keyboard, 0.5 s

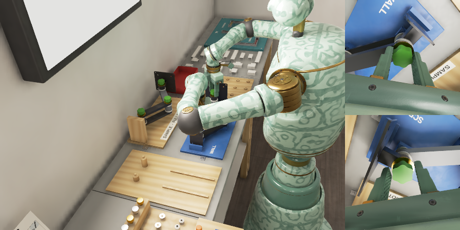R 130 900 1397, 0 100 0, 38 0 -93, 41. L 41 910 1164, 1 100 0, -99 1 -11, 33. Base. Camera 1018, -5 59 81, 100 8 0

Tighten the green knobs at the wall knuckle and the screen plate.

R> q59 L> e59 x32
